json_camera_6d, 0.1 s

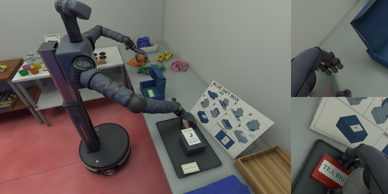R 293 191 1060, 2 75 66, 99 -10 9, 51, tips 16 13 125, 21 79 125, 4 79 125, -13 78 122, -28 78 109. L -36 -330 1354, 12 76 64, -99 4 14, 45, tips 15 -17 124, 21 -77 126, 4 -77 126, -12 -78 122, -27 -80 109. Base. Camera 867, -2 -75 -66
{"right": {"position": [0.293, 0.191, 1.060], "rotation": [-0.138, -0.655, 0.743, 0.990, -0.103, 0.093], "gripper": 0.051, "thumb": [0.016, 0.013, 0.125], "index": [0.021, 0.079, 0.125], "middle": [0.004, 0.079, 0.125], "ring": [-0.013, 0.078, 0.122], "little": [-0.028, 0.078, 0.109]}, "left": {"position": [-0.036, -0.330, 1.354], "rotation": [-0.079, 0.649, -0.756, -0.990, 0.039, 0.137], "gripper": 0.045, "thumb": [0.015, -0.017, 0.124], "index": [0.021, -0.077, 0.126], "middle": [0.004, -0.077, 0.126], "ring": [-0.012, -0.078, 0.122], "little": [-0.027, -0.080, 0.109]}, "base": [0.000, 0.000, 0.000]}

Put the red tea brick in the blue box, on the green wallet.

{"right": {"position": [0.293, 0.192, 1.060], "rotation": [-0.138, -0.654, 0.744, 0.990, -0.100, 0.095], "gripper": 0.036, "thumb": [0.017, 0.037, 0.121], "index": [0.020, 0.065, 0.123], "middle": [0.004, 0.071, 0.124], "ring": [-0.012, 0.075, 0.121], "little": [-0.028, 0.074, 0.109]}, "left": {"position": [-0.036, -0.330, 1.354], "rotation": [-0.079, 0.649, -0.756, -0.990, 0.039, 0.137], "gripper": 0.045, "thumb": [0.015, -0.017, 0.124], "index": [0.021, -0.077, 0.126], "middle": [0.004, -0.077, 0.125], "ring": [-0.012, -0.077, 0.122], "little": [-0.028, -0.079, 0.109]}, "base": [0.000, 0.000, 0.000]}
